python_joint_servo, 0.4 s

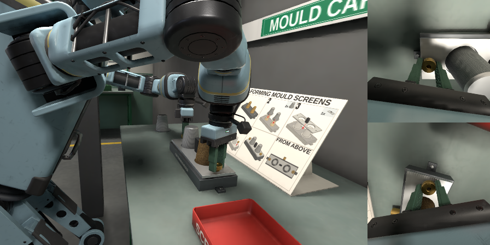R joints -44 133 55 113 96 -66 -58, 464 -245 64, 0 1 -100, -88 -47 0, 29. L joints 100 21 -79 101 77 -97 64, 467 55 65, -1 0 -100, -23 -97 0, 28. Torso joints 412. Base. Camera 187 -752 318, 31 92 -23, 95 -31 4
right.servo_j([-0.766, 2.325, 0.960, 1.965, 1.673, -1.154, -1.012])
right.gripper.move(0.029)
left.servo_j([1.748, 0.372, -1.387, 1.760, 1.335, -1.700, 1.120])
left.gripper.move(0.028)
torso.move(0.412)
base.move(0.000, 0.000, 0.000)

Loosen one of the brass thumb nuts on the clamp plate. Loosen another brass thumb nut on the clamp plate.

right.servo_j([-0.778, 2.312, 0.983, 1.967, 1.663, -1.175, -1.915])
right.gripper.move(0.000)
left.servo_j([1.699, 0.362, -1.322, 1.763, 1.290, -1.757, 2.008])
left.gripper.move(0.000)
torso.move(0.414)
